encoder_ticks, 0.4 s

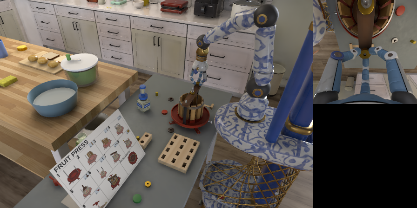R joints -6 3 -18 126 2 50 16, 384 -63 1000, 0 0 -100, 88 -48 0, 21, tips 0 -19 146, 17 9 147, -14 11 146. Torso joints 534. Base. Camera 73 1051 1703, 38 -70 -61, -89 -47 -1
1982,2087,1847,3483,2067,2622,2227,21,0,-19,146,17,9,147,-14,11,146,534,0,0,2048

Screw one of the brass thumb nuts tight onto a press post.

1963,2082,1827,3488,2064,2620,2839,6,0,-5,140,-3,-1,136,0,-3,136,535,0,0,2048
